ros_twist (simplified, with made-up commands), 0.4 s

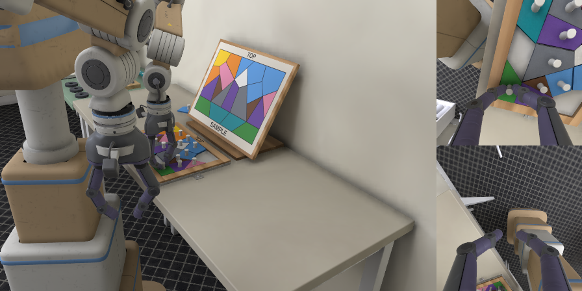R 237 -343 155, 0 0 -100, -100 0 0, 23, tips 0 -20 146, 0 20 146. L 267 31 31, 0 0 -100, 67 74 0, 6, tips 0 12 146, 0 -11 147. Base. Camera 343 -848 528, 7 89 -45, 100 -7 2

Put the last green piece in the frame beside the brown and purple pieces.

right_twist: {linear: {x: 0.000, y: 0.000, z: 0.000}, angular: {x: 0.00, y: 0.00, z: 0.00}}
right_gripper: {position: 0.023}
right_thumb: {thumb_x: 0.000, thumb_y: 0.000, thumb_z: 0.000}
right_index: {index_x: 0.000, index_y: 0.000, index_z: 0.000}
left_twist: {linear: {x: 0.000, y: 0.000, z: 0.000}, angular: {x: 0.00, y: 0.00, z: 0.00}}
left_gripper: {position: 0.025}
left_thumb: {thumb_x: 0.000, thumb_y: 0.029, thumb_z: -0.001}
left_index: {index_x: 0.000, index_y: -0.031, index_z: 0.000}
cmd_vel: {linear: {x: 0.000, y: 0.000}, angular: {z: 0.000}}
